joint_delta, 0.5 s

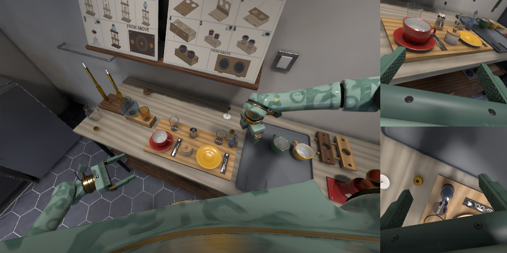R joints 80 54 -116 103 -142 79 125, 399 -342 162, 8 -23 -97, -99 -8 -7, 102. L joints -8 31 -11 77 143 -72 93, 344 216 119, 41 -89 -19, -89 -43 12, 110. Torso joints 547. Base. Camera 89 -13 724, 56 -10 -82, -17 -98 0

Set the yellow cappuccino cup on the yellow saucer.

R459628521374614450490500 L501499500496500498498500 T501 B500500500
